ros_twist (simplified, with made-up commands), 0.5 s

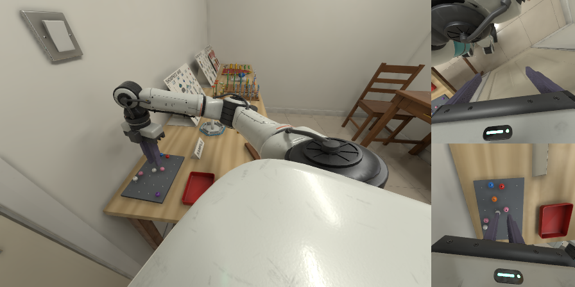R 514 -299 75, -1 0 -100, -99 -14 1, 23. L 195 285 290, 0 0 -100, 0 100 0, 128. Base. Head -60 39. Camera 113 -74 488, 39 -67 -63, -87 -50 0

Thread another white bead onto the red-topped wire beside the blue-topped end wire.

right_twist: {linear: {x: 0.031, y: 0.027, z: -0.049}, angular: {x: -0.01, y: -0.01, z: -0.03}}
right_gripper: {position: 0.023}
left_twist: {linear: {x: 0.000, y: 0.000, z: 0.000}, angular: {x: 0.00, y: 0.00, z: 0.00}}
left_gripper: {position: 0.128}
cmd_vel: {linear: {x: 0.000, y: 0.000}, angular: {z: 0.000}}
head: {pan: 0.00, tilt: 0.00}
